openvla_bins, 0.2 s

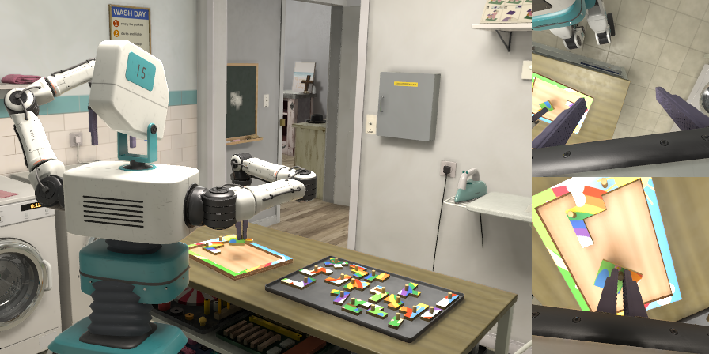R -84 203 1930, -2 98 21, 98 -3 20, 10. L -500 -113 1835, -2 98 21, -97 -8 25, 128. Base. Camera 697, 2 -98 -21

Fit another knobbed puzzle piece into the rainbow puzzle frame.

103 125 139 130 101 122 0 128 128 128 128 128 128 255 128 128 128
